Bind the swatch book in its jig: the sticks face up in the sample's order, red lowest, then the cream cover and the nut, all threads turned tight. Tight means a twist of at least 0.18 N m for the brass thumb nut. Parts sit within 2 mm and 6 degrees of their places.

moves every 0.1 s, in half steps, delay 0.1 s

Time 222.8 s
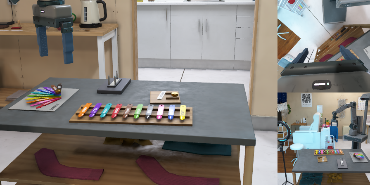C517 R450552486501600500434500575110e369459481

hold
B500500497
B499500490
B498500478
B498500466
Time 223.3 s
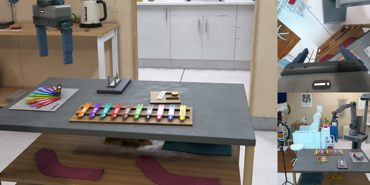C517 R450552484501600500435500576110e369459481

R499500497 B497500455
R501500498 B496500447
B495500439
B495500433
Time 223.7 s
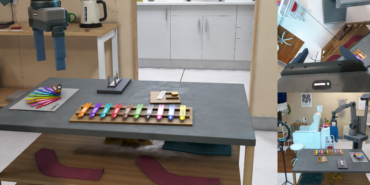C517 R450552469501600500446500584110e369459478

B495500427
B495500422
B494501418
R499500497 B494501417
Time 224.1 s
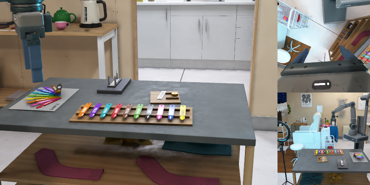C517 R445552446501600500465500594110e368459472

B494501417
R500500500 B494501419
B494500422
B494500427
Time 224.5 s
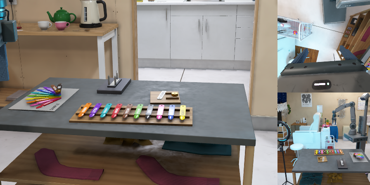C517 R434552421501600500489500599110e365459465

B495500432
B496500439
B496500448
B497500457
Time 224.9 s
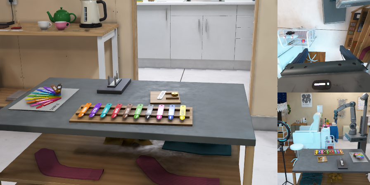C517 R421552404501600500508500600110e362459461

B498500467
R502500501 B498500478
B499500489
R501500503 B503500497
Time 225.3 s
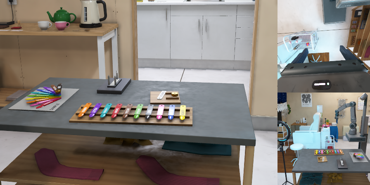C517 R414552398501600500517500599110e360459459

B512500500
B523500500
B535500499
B545500498
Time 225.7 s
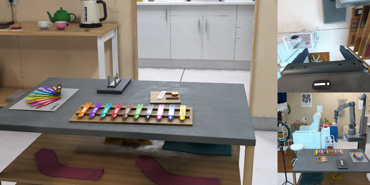C517 R420552397501600500517500598110e364459458

B554500497
B560500496
B565500496
B567500496
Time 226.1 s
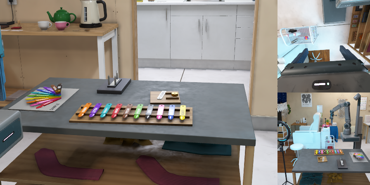C517 R443552392501600500518500598110e386459454

B567500496
B565500496
B561500496
B555500496
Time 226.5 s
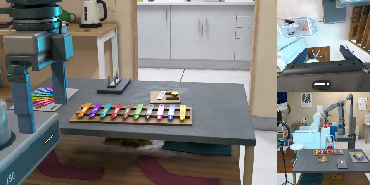C517 R470552386501600500519500598110e413459448

B547500497
B537500498
B526500498
B515500499
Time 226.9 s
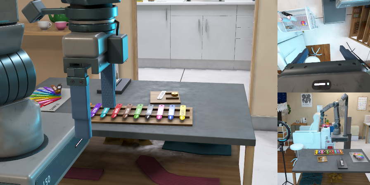C517 R488552381500600500520500598110e434459444

B505500501
B500500507
B500500515
B501500525
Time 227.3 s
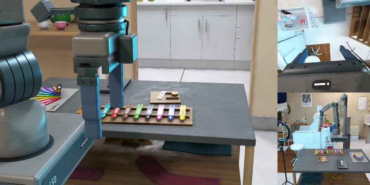C517 R490552381501600500519500598110e437459443

B502500533
B503500539
B503500546
R502500501 B503500552
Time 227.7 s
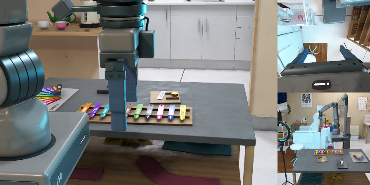C517 R498552389501600500510500600110e439459445

B503500559
B504500564
R502500501 B504500569
B505500574
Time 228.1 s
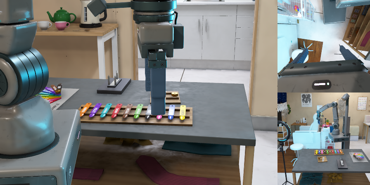C517 R509552404501600500492500600110e441459449

B505500578
B505500581
B504500584
B505500586
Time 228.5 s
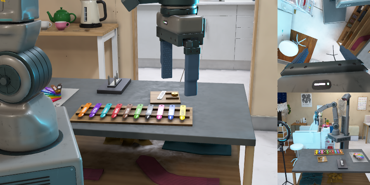C517 R521552427501600500469500595110e444459454

B505500587
B505500587
B505500586
B505500585
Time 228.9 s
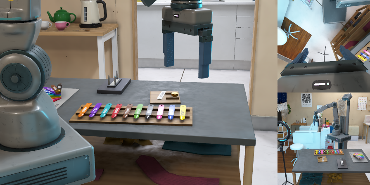C517 R526552453501600500447500585110e445459461

B505500583
B505500580
B505500576
B504500572
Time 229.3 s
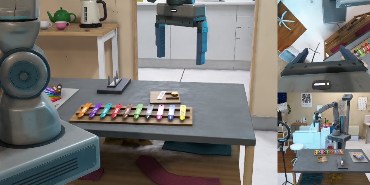C517 R525552479501600500428500570110e444459467

B504500567
B504500560
B504500554
B503500547
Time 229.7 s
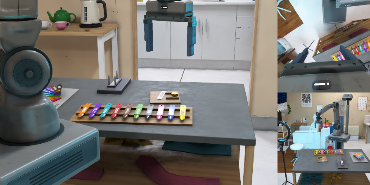C517 R520552499501600500416500555110e443459473

B502500541
B502500533
R501500498 B502500525
B501500517
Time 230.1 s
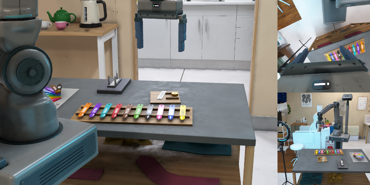C517 R515552511501600500411500545110e441459476

R501500498 B500500509
B504500507
B516500516
B532501534
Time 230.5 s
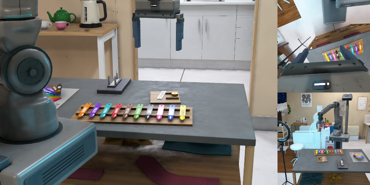C517 R514552514501600501409500542110e441459477

R500502507 B546502553
B554503563
B555503563
B550503557
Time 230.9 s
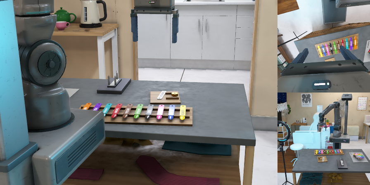C517 R512552545500600501404500528110e445459494

B540502545
B524501528
R500498496
hold
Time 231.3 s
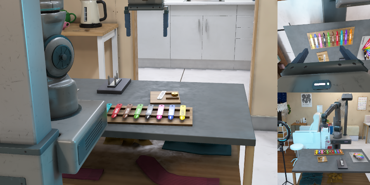C517 R507552569500600500401500517110e446459513

hold
hold
hold
hold
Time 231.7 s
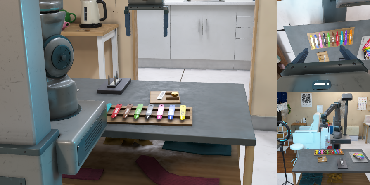C517 R507552567500600500401500517110e446459512

hold
B503500500
B506500500
B507500500
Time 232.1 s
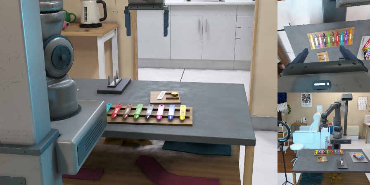C517 R507552567500600501402500517110e446459513

hold
hold
hold
R494514506500512500460
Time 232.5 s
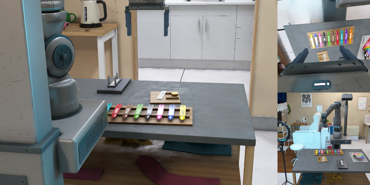C517 R507552569500600501402500517110e447459515

R487530511500528500460
R480546514500554500460
R476554516500576500460
R474558520500586500465
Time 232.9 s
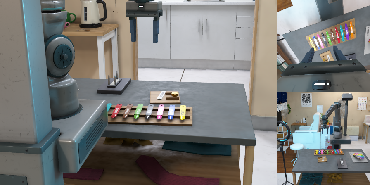C517 R504559571500600500410500545052e448459516

R474558520500588500500
R475558518501590498500
R475556518499590497500
R474556517500590500500
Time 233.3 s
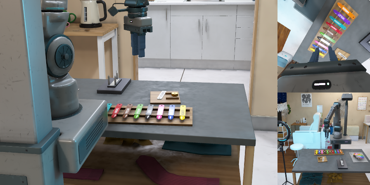C517 R499572575501600500456500590031e451460522

R475556518500590500500
R475556518500590500500
R474558520500590500500
R475558518501590498500
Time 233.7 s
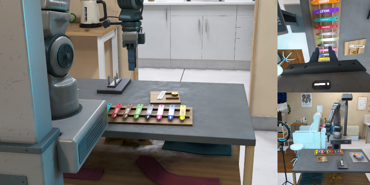C517 R494584579500600499520501598031e453462531

R475556518501590498500
R474556517501590498500
R475556518500590500500
R475556518500588500500
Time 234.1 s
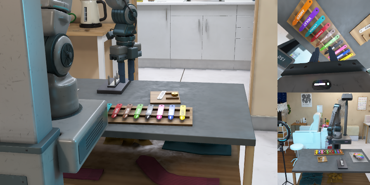C517 R488596583501600499576500565031e454466542

R474558520501588498500
R473560519501588498500
R473560519503580499500
R478552517502556501500
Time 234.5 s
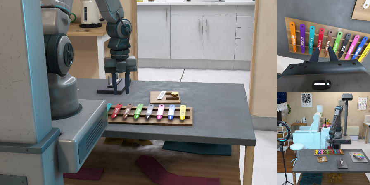C517 R483609587500600499600500507031e452472556

R483538513500530500500
R491520507
hold
hold
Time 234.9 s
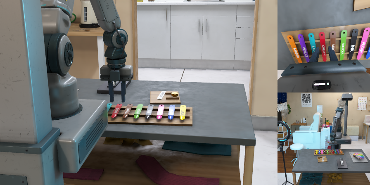C517 R480616589500600500599500487031e452477564

hold
hold
hold
hold
R496512500
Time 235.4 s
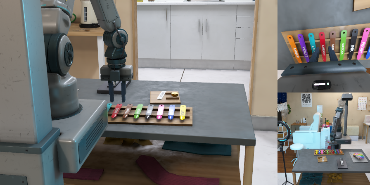C517 R480616589500600500599500487031e452477564

R494524499
R497530498
R500530500
R498524499502500501500
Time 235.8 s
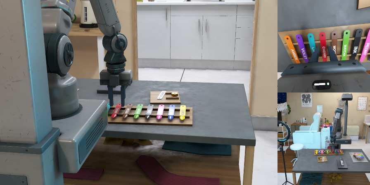C517 R479621589500600500599500487031e454480567

R500516500
hold
hold
R499500502
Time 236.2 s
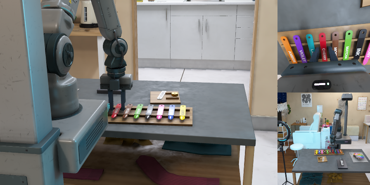C517 R479624589500600500599500487031e457482568

R500500500500500500482
R500500500
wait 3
R500500500500500500493
hold
hold
R500482500
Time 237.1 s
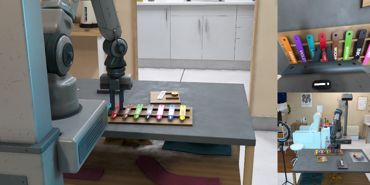C517 R479624589500600500599500487019e457482569

R499464506
R495446532
R494440566500502500500
R490452599e450502510
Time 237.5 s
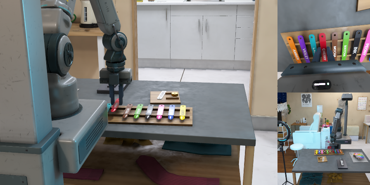C517 R478617591500600501599500487019e451479566

R486470617498502499500e463522531
R487482625498504499500e467534543
R486484629
R485486628503502499500
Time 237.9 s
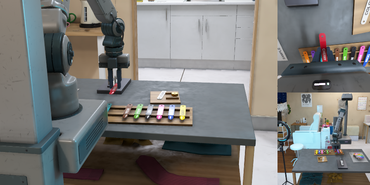C517 R476609615500600499599500485019e442482571

R487488627503504499500
R487496627
R485502628
R485506624502502501500
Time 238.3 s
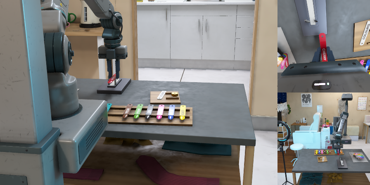C517 R472607642500600500598500482019e438493582

R487506613503504499500
R492504584
R494502554
R499500525
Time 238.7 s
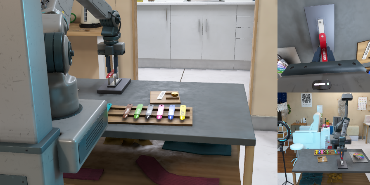C517 R469608664500600500598500481019e438509592

hold
R502500501
R500500500
hold
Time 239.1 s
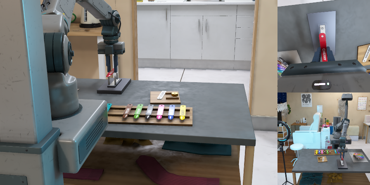C517 R469608668500600501598500481019e439512594

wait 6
R502498501
hold
hold
hold
R502500508
R506502517
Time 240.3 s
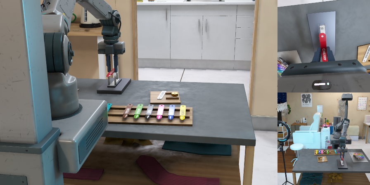C517 R469608668500600501598500481019e439512594

R508504521
R507504520
R504504514
R501506510
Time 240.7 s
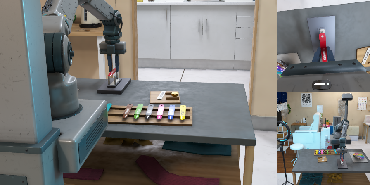C517 R471608672500600500598500481019e441516596

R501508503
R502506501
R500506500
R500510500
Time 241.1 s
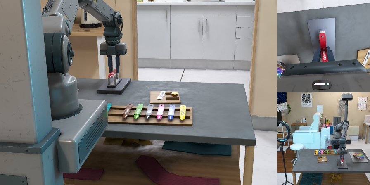C517 R471610673500600501598500481019e441518596

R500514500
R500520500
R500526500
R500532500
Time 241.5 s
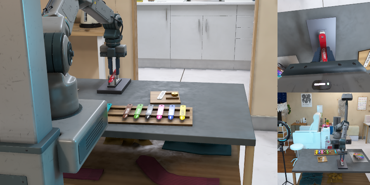C517 R471613673500600501598500481019e441520597

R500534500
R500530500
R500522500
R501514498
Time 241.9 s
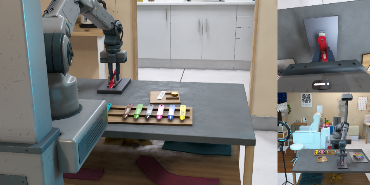C517 R471619673500600501598500481019e442523598

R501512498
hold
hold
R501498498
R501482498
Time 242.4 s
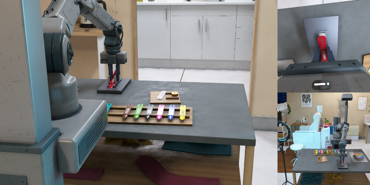C517 R471620673500600501598500481019e442524599

R500460500
R499442497
R497442494
R493450484497500501500
